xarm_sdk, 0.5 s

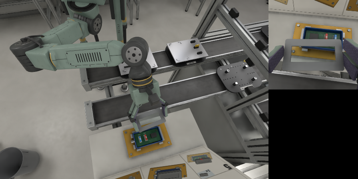R 718 344 85, 56 30 -77, 46 -89 -1, 103. Base. Camera 834 279 568, -43 -1 -90, -9 100 4
arm.set_servo_cartesian([718.2, 344.3, 84.8, -179.2, -39.4, 26.7])
arm.set_gripper_position(730)
base.move(0.0, 0.0, 0.0)

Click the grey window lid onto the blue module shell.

arm.set_servo_cartesian([745.5, 334.6, 83.6, -179.2, -39.9, 20.2])
arm.set_gripper_position(642)
